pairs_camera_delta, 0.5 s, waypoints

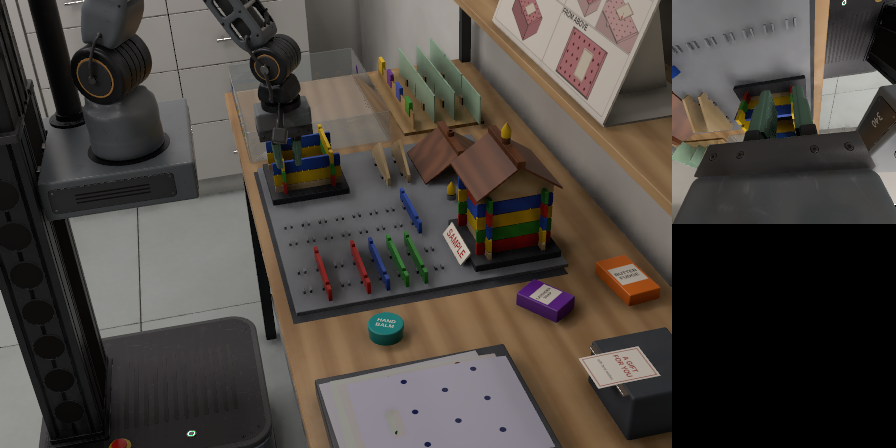R -88 -122 1632, 8 84 54, -98 17 -13, 22. Base. Camera 890, -7 -84 -53

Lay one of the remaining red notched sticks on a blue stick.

position x=+47 y=+108 z=-133 rotation rx=-0.6 ry=-0.1 rz=+0.2 | base forward=+0 left=+0 turn_left=+0.0
